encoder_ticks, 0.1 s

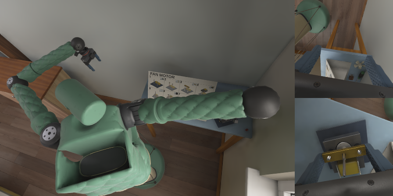R joints 39 132 -108 116 109 -26 -35, 23 -827 87, 0 1 -100, 0 100 1, 83. L joints 92 36 -80 117 104 -90 -43, 622 8 383, -12 -17 -98, 82 -58 0, 90. Torso joints 903. Base. Camera -312 -313 1296, 49 1 -87, -24 -96 -15
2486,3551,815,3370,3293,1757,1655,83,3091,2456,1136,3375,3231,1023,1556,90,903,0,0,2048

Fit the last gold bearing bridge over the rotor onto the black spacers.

2485,3546,812,3368,3291,1760,1657,98,3090,2456,1136,3375,3231,1023,1556,90,903,0,0,2048
